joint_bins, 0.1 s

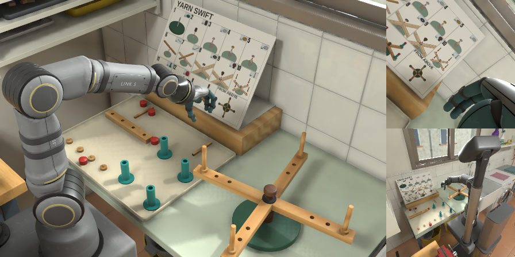R joints 36 -8 34 122 9 17 -5, 500 4 236, 18 -1 -98, 98 -6 18, 38, tips 12 14 105, 18 65 106, 4 64 106. Torso joints 579. Base. Camera -265 -717 991, 57 56 -61, 70 -72 0

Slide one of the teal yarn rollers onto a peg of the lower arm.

169 126 173 137 114 114 147 119 128 128 128 128 128 128 128 128 128 128 128 128 128
